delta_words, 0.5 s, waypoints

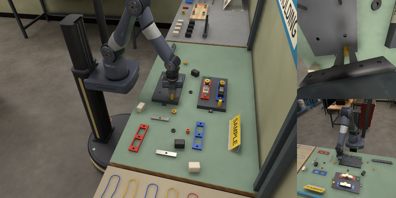R 86 922 1031, 1 100 0, 99 -1 -10, 17. Base. Camera 1816, -4 67 74, 100 6 0

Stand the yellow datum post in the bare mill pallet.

R down 1 open 10 B500500500
